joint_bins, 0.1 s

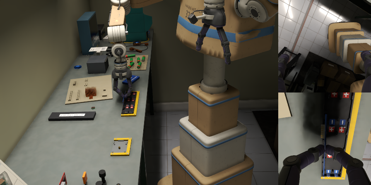R joints 84 14 -116 80 -62 -1 7, 401 -171 48, 0 0 -100, -87 50 0, 0, tips 0 -6 145, 0 6 146. L joints 156 47 -121 135 -75 43 -99, 260 306 374, 0 0 -100, 0 -100 0, 126, tips 0 75 146, 0 -74 147. Torso joints 626. Base. Camera 853 1051 730, -35 -81 -46, -90 43 -8

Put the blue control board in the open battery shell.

128 128 128 128 128 128 128 0 128 128 128 128 128 128 128 128 128 128 128 128 128 255 128 128 128 128 128 128 128 128 128 128
